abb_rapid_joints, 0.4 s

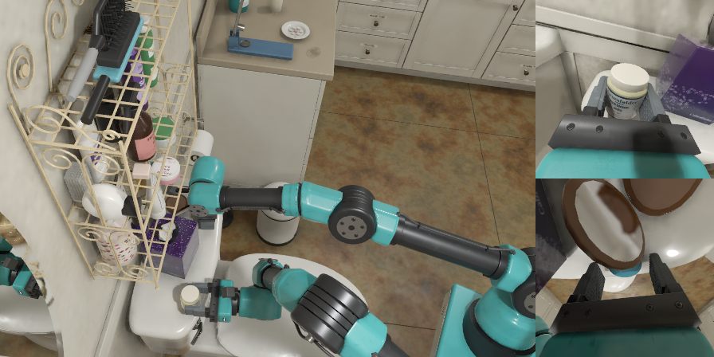R joints -11 80 29 -20 75 -11, 860 -113 340, 2 0 -100, 47 -88 1, 70. L joints -14 65 93 36 -80 -31, 767 142 369, 92 40 0, 40 -92 0, 47. Camera 471 542 1560, 19 -56 -81, -91 -42 8
T_ROB_R: MoveAbsJ [-11.0,80.0,29.1,-20.4,74.6,-11.2], vmax, fine, tool0;
T_ROB_R: g_MoveTo 70.3;
T_ROB_L: MoveAbsJ [-14.0,64.9,93.3,36.3,-80.1,-31.4], vmax, fine, tool0;
T_ROB_L: g_MoveTo 47.2;

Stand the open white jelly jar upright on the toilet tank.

T_ROB_R: MoveAbsJ [-10.4,68.1,53.6,-22.5,59.2,-6.7], vmax, fine, tool0;
T_ROB_R: g_MoveTo 74.2;
T_ROB_L: MoveAbsJ [-13.3,65.7,91.4,35.8,-79.1,-31.8], vmax, fine, tool0;
T_ROB_L: g_MoveTo 37.4;
